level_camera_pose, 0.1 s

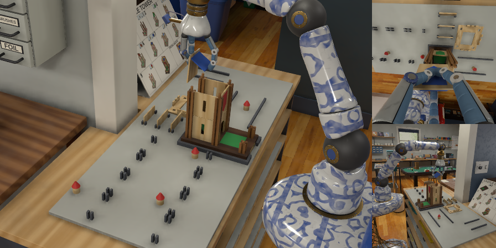R 49 703 1357, -4 100 -7, 77 7 63, 30, tips 0 -4 146, 5 5 148, -51 29 147. Base. Camera 991, 2 57 82, 100 -4 0
R512676589496600493577507563030t500500500i500500500m500500500 B500500500

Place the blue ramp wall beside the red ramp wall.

R516676591497600494577507563027t500515491i479486484m521488498
